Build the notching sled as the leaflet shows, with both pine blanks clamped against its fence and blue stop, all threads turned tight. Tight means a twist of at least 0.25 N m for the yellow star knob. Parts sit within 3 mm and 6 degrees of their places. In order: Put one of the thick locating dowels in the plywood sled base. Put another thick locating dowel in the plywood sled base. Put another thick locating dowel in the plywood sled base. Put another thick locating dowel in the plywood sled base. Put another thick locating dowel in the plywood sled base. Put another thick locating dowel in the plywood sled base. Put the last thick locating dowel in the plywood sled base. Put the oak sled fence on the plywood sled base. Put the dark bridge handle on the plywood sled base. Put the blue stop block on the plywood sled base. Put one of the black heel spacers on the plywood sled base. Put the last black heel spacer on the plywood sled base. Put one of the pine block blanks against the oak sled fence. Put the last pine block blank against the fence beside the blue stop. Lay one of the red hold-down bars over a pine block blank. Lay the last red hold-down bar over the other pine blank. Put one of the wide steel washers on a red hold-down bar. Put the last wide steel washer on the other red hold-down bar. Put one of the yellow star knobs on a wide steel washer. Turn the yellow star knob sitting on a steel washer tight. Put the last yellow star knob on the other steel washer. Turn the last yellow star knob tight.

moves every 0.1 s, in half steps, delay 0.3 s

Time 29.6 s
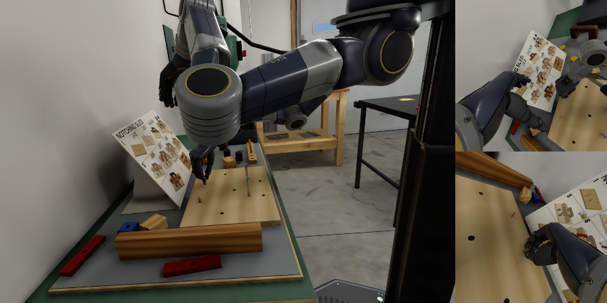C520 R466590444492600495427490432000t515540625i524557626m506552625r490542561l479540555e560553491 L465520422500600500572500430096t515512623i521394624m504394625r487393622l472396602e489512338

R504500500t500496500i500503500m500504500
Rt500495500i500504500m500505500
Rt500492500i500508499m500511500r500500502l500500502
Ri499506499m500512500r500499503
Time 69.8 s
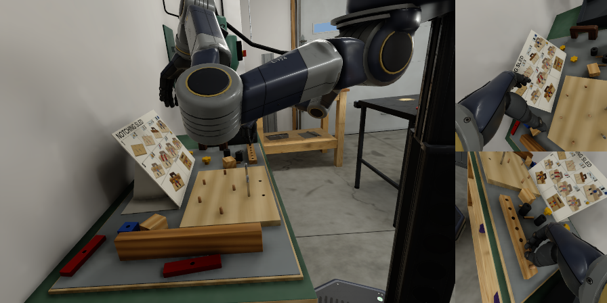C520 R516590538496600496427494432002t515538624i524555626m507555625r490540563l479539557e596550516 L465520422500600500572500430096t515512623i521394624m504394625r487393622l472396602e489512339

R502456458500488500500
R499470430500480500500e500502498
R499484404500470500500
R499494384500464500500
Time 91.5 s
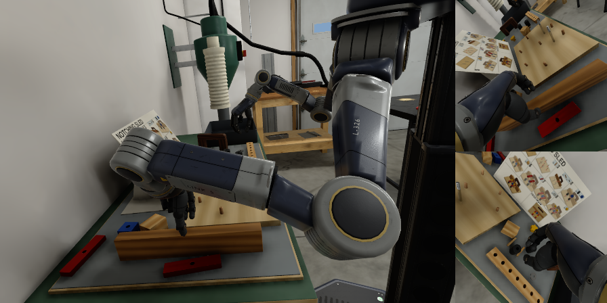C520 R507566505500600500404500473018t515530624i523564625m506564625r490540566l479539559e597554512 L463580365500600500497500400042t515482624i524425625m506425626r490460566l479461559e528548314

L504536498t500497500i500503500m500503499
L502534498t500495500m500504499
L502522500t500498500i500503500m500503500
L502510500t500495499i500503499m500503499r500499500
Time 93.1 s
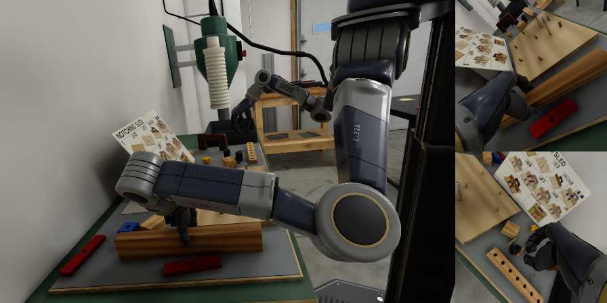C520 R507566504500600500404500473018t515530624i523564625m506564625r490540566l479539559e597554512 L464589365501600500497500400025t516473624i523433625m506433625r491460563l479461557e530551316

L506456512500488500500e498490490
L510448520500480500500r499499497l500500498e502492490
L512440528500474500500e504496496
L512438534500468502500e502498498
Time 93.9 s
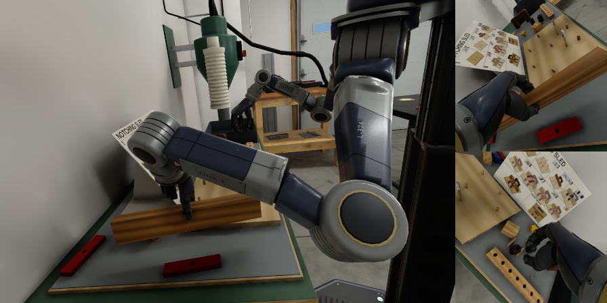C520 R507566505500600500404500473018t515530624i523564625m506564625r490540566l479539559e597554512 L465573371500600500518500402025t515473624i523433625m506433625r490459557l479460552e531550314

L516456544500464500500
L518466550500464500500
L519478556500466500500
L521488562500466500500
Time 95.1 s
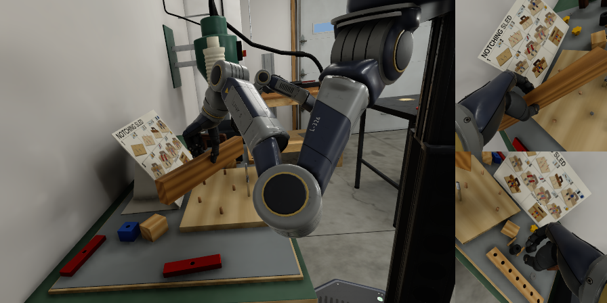C520 R507566505500600500404500473018t515530624i523564625m506564625r490540566l479539559e597554512 L476557407501600500584499446025t515473624i523433625m506433625r490458556l478458551e512548329

L516540542500464500500e487510556
L514548534500468500500e500516550
L512550530500470500500e506520542
L510546522500476500500e508516532
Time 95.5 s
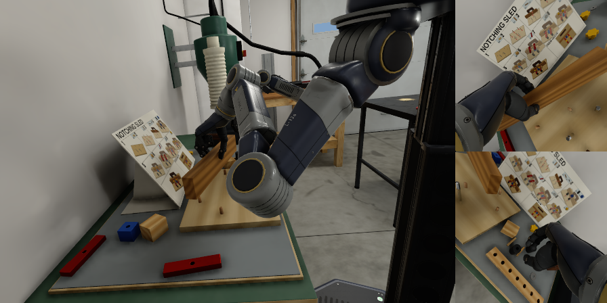C520 R507566505500600500404500473018t515530624i523564625m506564625r490540566l479539559e597554512 L480561420501600500596499471025t515473624i523433625m506433625r490458556l478458551e505549343

L508538514500484500500
L506526508
L504516502500498500500
hold
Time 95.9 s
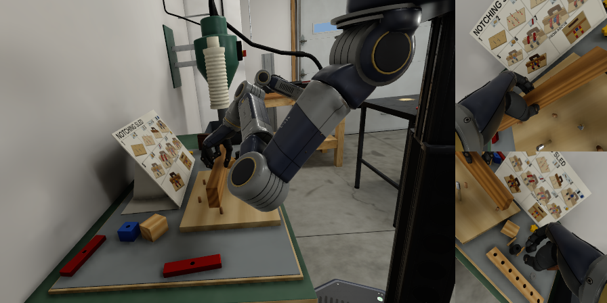C520 R507566505500600500404500473018t515530624i523564625m506564625r490540566l479539559e597554512 L482573427501600500600499493025t516473624i523433625m506433625r490458556l478458551e506552353

hold
hold
hold
hold
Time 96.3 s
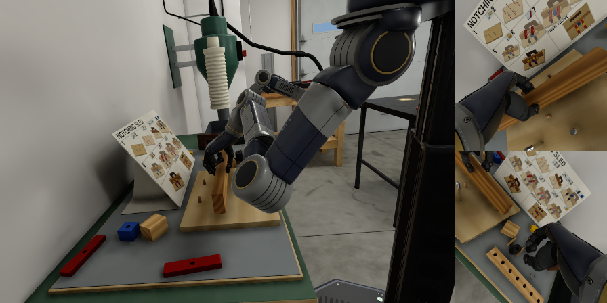C520 R507566505500600500404500473018t515530624i523564625m506564625r490540566l479539559e597554512 L483577428501600500600499497025t515473624i523433625m506433625r490458556l478458551e507554354

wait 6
Lt502479493i499509497m499511495r499499500
L502498496500500502500
L504502496500498506500
L504504496500498506500
L502504498
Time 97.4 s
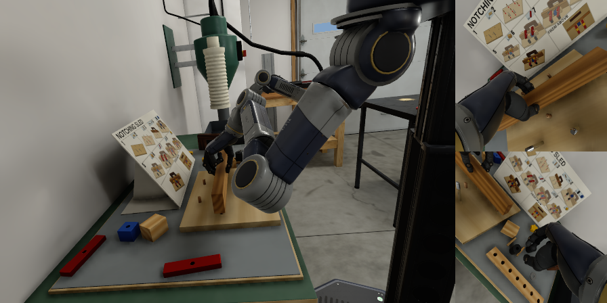C520 R507566505500600500404500473018t515530624i523564625m506564625r490540566l479539559e597554512 L483577428501600500600499496025t515473624i523433625m506433625r490458556l478458551e507554354

L502504498
L502504498
L502504498
L502508498
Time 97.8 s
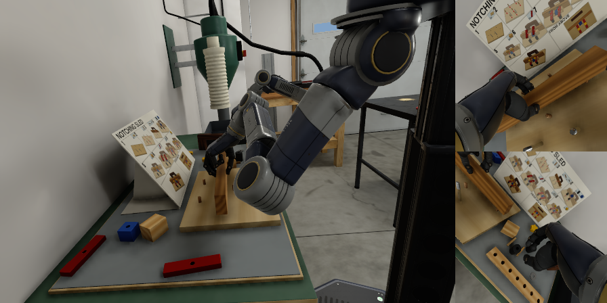C520 R507566505500600500404500473018t515530624i523564625m506564625r490540566l479539559e597554512 L483579428498600500600502497024t516473624i523433625m505433625r490457556l478458551e508555353

L502514498
L502496498
hold
L500498498
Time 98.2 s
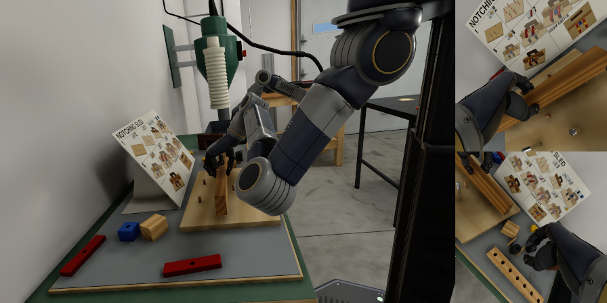C520 R507566505500600500404500473018t515530624i523564625m506564625r490540566l479539559e597554512 L483579428497600500600503497024t516473624i523433625m505433624r490457556l478458551e509555353

hold
hold
hold
hold
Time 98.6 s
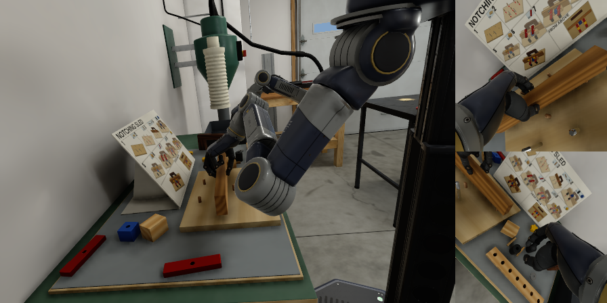C520 R507566505500600500404500473018t515530624i523564625m506564625r490540566l479539559e597554512 L483579428498600499600502497024t516473624i523433625m505433624r490457556l478458551e509555353

hold
L500496498500502502500t500479494m500510497
L502494498500504502500
L502494498500506502500
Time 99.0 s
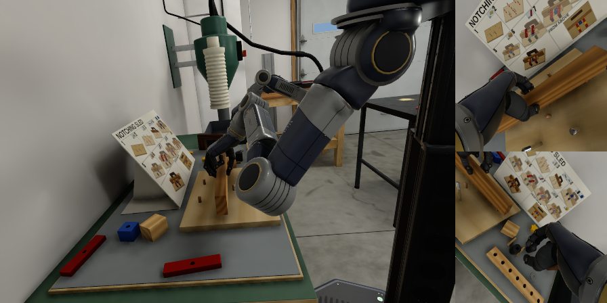C520 R507566505500600500404500473018t515530624i523564625m506564625r490540566l479539559e597554512 L483579428498600499600502497024t516473624i523433625m505433624r490457556l478458551e509555353

L502498498
L502502498
L502504498
L502504498
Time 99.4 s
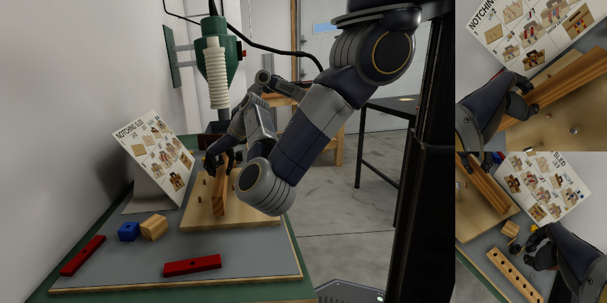C520 R507566505500600500404500473018t515530624i523564625m506564625r490540566l479539559e597554512 L483579428497600499600503494025t515473624i523433625m506433625r490457556l478458551e509555352

L502506498
L502508498
L500508498
L500508496
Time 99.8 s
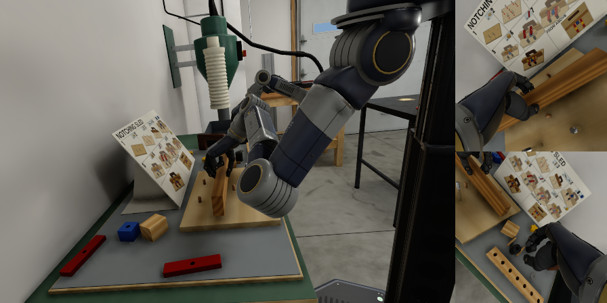C520 R507566505500600500404500473018t515530624i523564625m506564625r490540566l479539559e597554512 L483580428496600499600503494025t515473624i523433625m506433625r490457556l478458551e510556352

L500508498
L502506498
L502502498
hold
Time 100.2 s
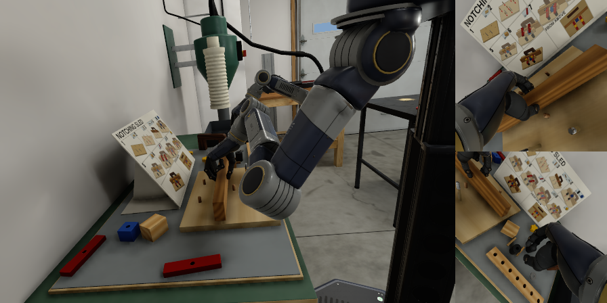C520 R507566505500600500404500473018t515530624i523564625m506564625r490540566l479539559e597554512 L483583428497600499600503494025t515473624i523433625m506433625r490457556l478458551e511557351

hold
L502500500t500483495i500507499m500509497
Lt500493499i500503500m500503499
Lt500501500i500499500m500499500
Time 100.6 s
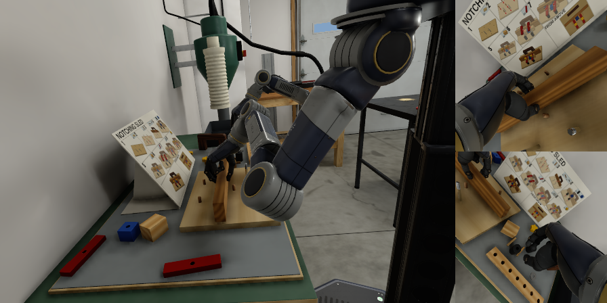C520 R507566505500600500404500473018t515530624i523564625m506564625r490540566l479539559e597554512 L483584428496600499600503494025t516473624i523433625m506433625r490457556l478458551e511557351

Lt500502500i500498500m500498500
Lt500503500i500497500m500497500
Lt500504500i500496500m500496500
Lt500506500i500495500m500495500r500501502l500501501
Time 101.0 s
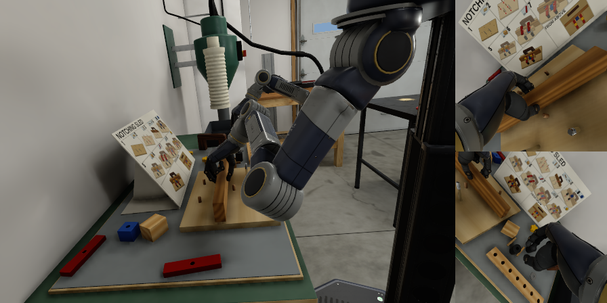C520 R507566505500600500404500473018t515530624i523564625m506564625r490540566l479539559e597554512 L483584428496600499600504494026t516473624i524432626m506432625r490457556l478458551e511557351

Li500497500r500502506l501502505
Lr500501504l500502504
Lr500501503l501502506
Rt500496500i500504500m500504500 L502498498r501502504
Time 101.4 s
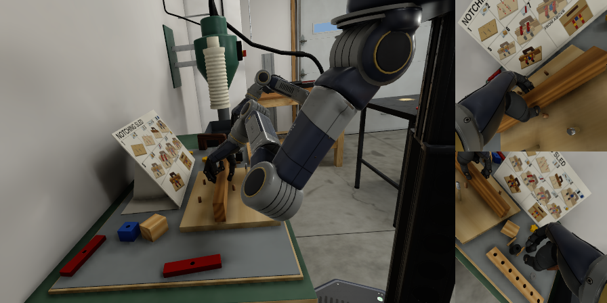C520 R507566505500600500404500473018t515530624i523564625m506564625r490540566l479539559e597554512 L483584428496600499600504494035t515478624i524427625m506427625r490457556l478458551e511557351

R498498502500506500500t500489500i500511500m500511500 L502492498m501500500l501500504
R494498508498514500500 L502486498r500501503l500500502
R486500518496526500500 L502474498l500500501
R478502528496538500500t500497500 L500460496r500499501e480482506
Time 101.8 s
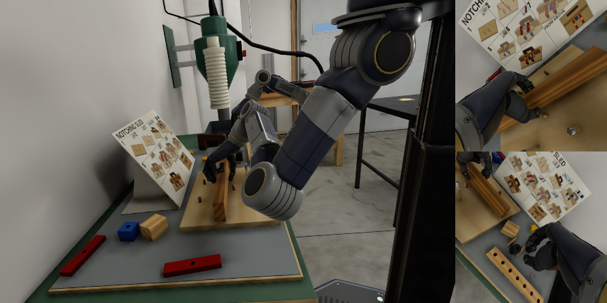C520 R507566505500600500404500473020t515529624i523564625m506565625r490540566l479539559e597554512 L483584428496600499600504494040t515481624i524426626m506426625r490460562l479461557e511557351

R472502534496548500500 L496450484500502500500r500499501e478480496
R468500540494556500500 L494444468500506500500r500499501e486482480
R466500544494560502500 L491446444500512498500e498486454
R466500542496560502500 L485448422500516498500e511488428
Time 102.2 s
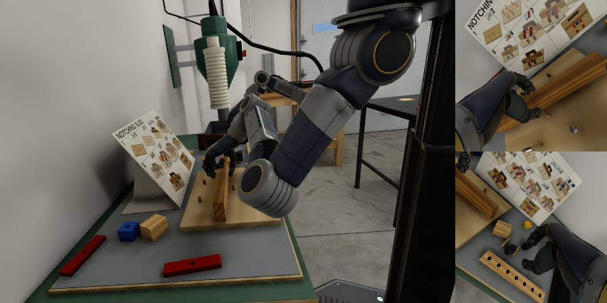C520 R503566509500600497400500492040t515520624i523574626m506575625r490540566l479539559e595554511 L483579427496600499600504494040t515481624i524426626m507426625r490461565l478461559e509555352

R466500542496560502500 L481450404500520498500e527488410
R466500542496560504500 L477452394500522498500e543488402
R466500542496560506500 L477454390500522498500e553486405
R468502544496562506500 L477454392500522498500
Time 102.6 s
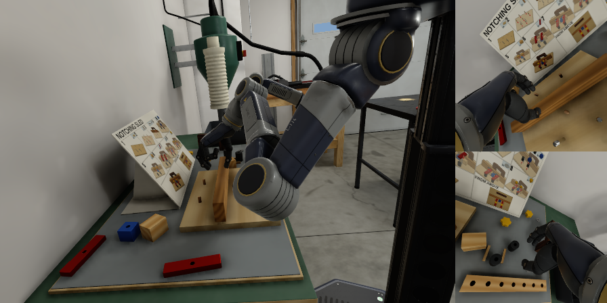C520 R495567519498600492407501536041t515519624i523574625m506575625r490540566l479539559e590553511 L480567416497600500599503486040t515481624i524426626m507426625r490460566l478461559e509552342

R468502544498562506500 L479458402500522498500
R466502544498560506500 L483466418500518498500
R466502544498560506500 L489476442498512498500
R468502542498560506500e440466495 L494484464498508498500
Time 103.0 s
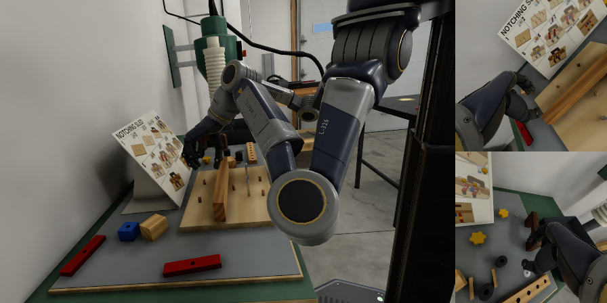C520 R487567528490599491434500575041t515519624i523574625m506575625r490540566l479539559e581551511 L475556392498600500595502469040t515481624i524426626m507426625r490460566l478461559e520549321

R468502542500560506500e438460493 L498492482
R466502544500560506500e432456485
R468504540500558508500e430452479
R470506536502554508500
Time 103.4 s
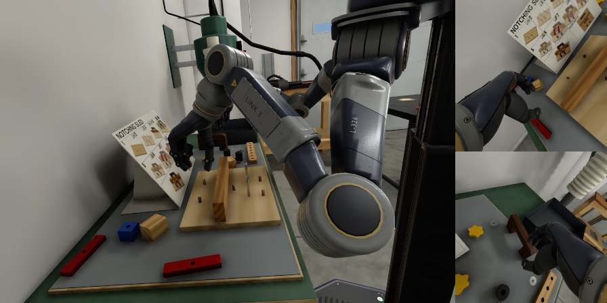C520 R479568538483598495474501597041t515519624i523574625m506575625r490540566l479539559e569545509 L472551379500600500591500459040t515481624i524426626m507426625r490460566l478461559e527547314

R478508530502544506500
R486512520502532504500
R492512512502518502500
R498510504
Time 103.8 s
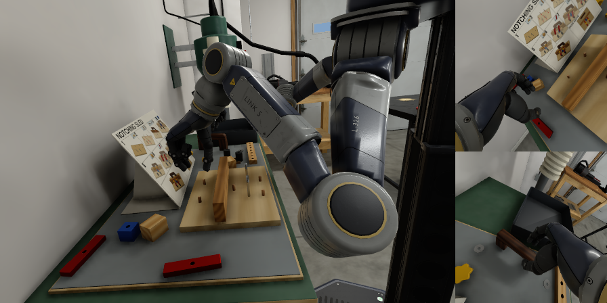C520 R470570549478597505522500597041t515519624i523574625m506575625r490540566l479539559e551532504 L472550378500600500591500459040t515481624i524426626m507426625r490460566l478461559e527547314

R502506500500502500500
hold
hold
R504498500
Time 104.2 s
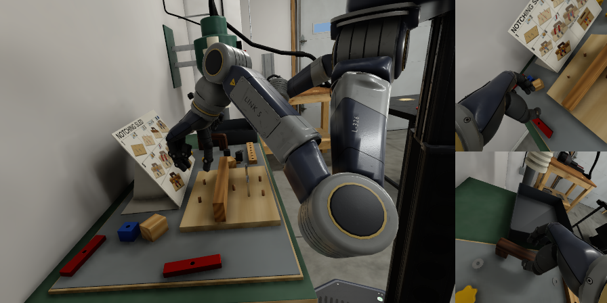C520 R468572551477597508534500594041t515519624i523574625m506575625r490540566l479539559e547529501 L472550378500600500591500459040t515481624i524426626m507426625r490460566l478461559e527547313

hold
hold
L502500502
hold
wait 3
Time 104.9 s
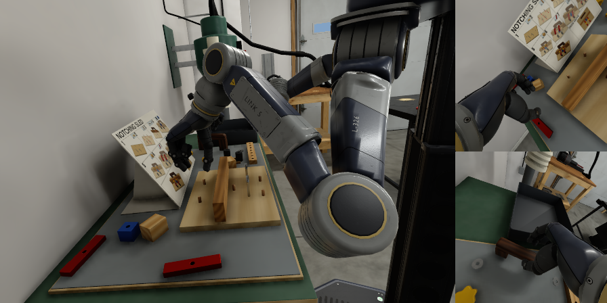C520 R468572551478597508534500594041t515519624i523574625m506575625r490540566l479539559e547529501 L472551378500600500591500459040t515481624i524426626m507426625r490460566l478461559e527547314

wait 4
R502504500
R500512500
R498522500
R500530500t500504500i500497500m500496500
R502528498t501505500m500498500
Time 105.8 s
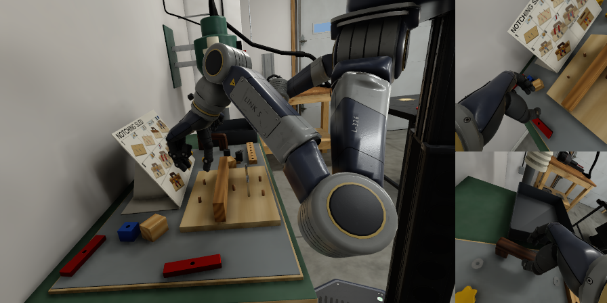C520 R468573551478597508534500594041t515519624i523574625m506575625r490540566l479539559e547529501 L472551378500600500591500459040t515481624i524426626m507426625r490460566l478461559e527547314

R502520498t500503500i500497500m500497500
R504508500500500502500t500504500i500495500m500495500
Rt500504500i500495500
R504498500i500495500m500495500
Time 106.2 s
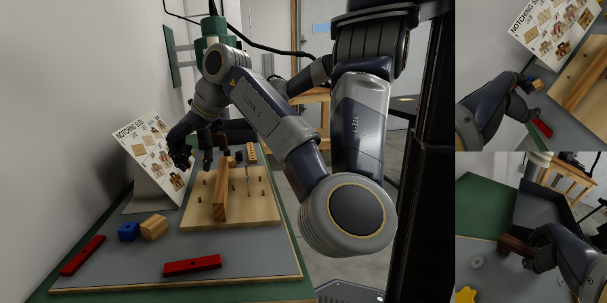C520 R467580551478597508534500594035t515523624i523572625m506572625r490540566l479539559e546530499 L472551378500600500591500459040t515481624i524426626m507426625r490460566l478461559e527547314

Rt500504500i500494500m500495500
Ri500499500m500495500
Ri500498499m500499499
Rt501511497i499496498m500497498r500500498l500500498
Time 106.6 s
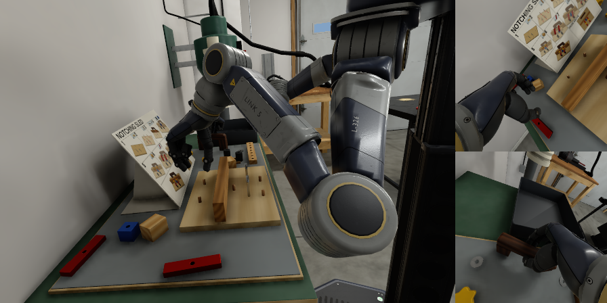C520 R467580551477597508534500594026t515526624i524566626m506567625r490540566l479539559e546530499 L472551378500600500591500459040t515481624i524426626m507426625r490460566l478461559e527547314

Rt501517495i499492498m500494497r500500497
Ri499492498m500493497l501500497
Rt501516496i499490498m500491497r500500497
R504490500r500500497l501500498
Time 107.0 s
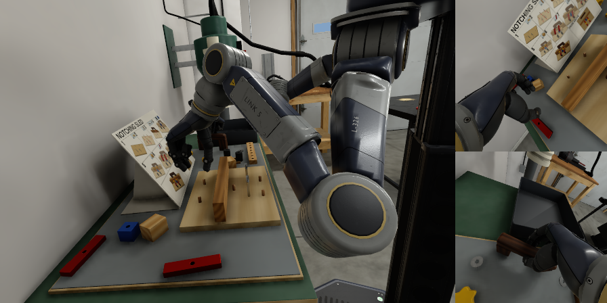C520 R467580551477597508534500594024t515527624i523566625m506566625r490540565l479539558e546530499 L472551378500600500591500459040t515481624i524426626m507426625r490460566l478461559e527547314

R504482498500498500500l500500498
R502464488502490500500m500492497r500500497l500500498
R502450474502484500500
R502444454500474500500t502517495i499492497r500501497l500501498
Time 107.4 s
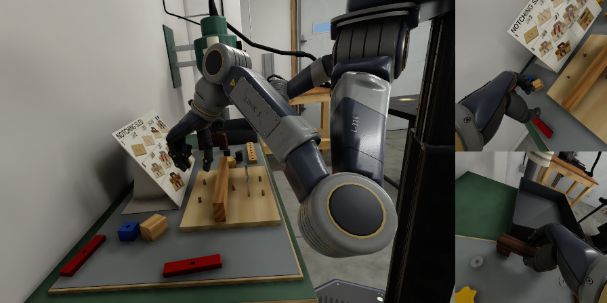C520 R467579551477597508534500594023t515527624i524565626m506565625r491540561l480539556e546530499 L472551378500600500591500459040t515481624i524426626m507426625r490460566l478461559e527547314

R503446432498462500500
R503460412500454500500e534534512
R501476396500450500500i499492498r499501498l500501498e530534504
R499490384500448500500e524534494
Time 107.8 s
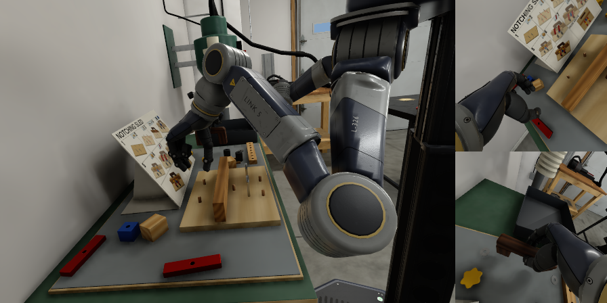C520 R467569543476597505518500598023t515527624i524565625m507565625r491541558l479540553e551534502 L472551378500600500591500459040t515481624i524426626m507426625r490460566l478461559e527547314

R497496380500448500500e518530490
R499498380498448500500t502517495r500502499
R499498380498448500500
R499500380500448500500
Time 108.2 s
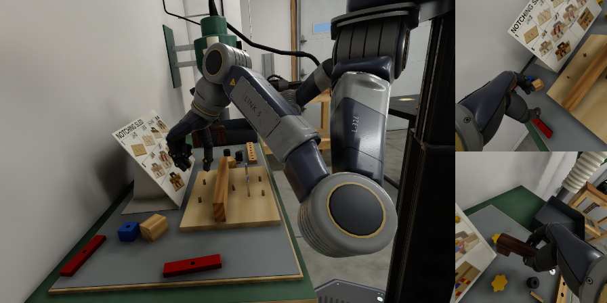C520 R467565519476597496480499598023t515528624i524565625m507565625r490542556l478541551e558542503 L472551378500600500591500459040t515481624i524426626m507426625r490460566l478461559e527547314

R497498380500448500500e498510488
R497498380500448500500e492502488
R497498382498448500500e488500486
R499498380498448498500e484500482
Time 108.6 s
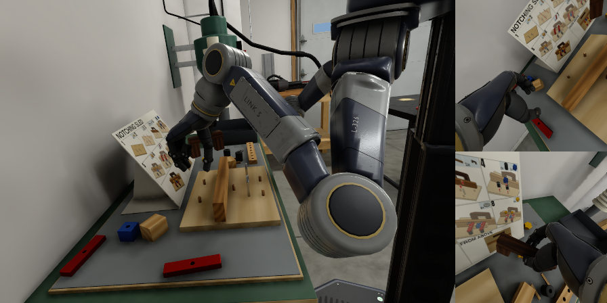C520 R466565492479597487443499582023t515528624i524565625m507565625r490543556l478541551e561548499 L472551378500600500591500459040t515481624i524426626m507426625r490460566l478461559e527547314

R499498380500450500500e478496480
R497498382500450502500e476492480
R499498384498450500500e472490478
R499502390498452500500e472488476
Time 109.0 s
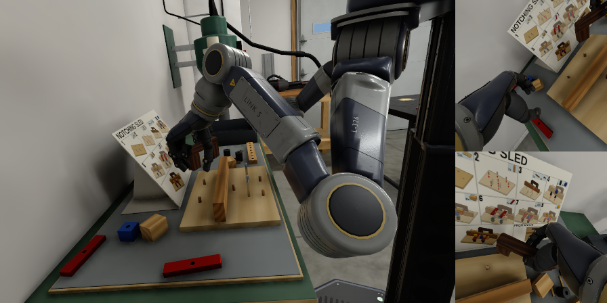C520 R465565464487597480415500553023t515528624i524565625m507565625r490543556l478541551e558549496 L472551378500600500591500459040t515481624i524426626m507426625r490460566l478461559e527547314

R499506402500456500500
R499510424500468500500
R501512448498478502500
R502512474498488502500
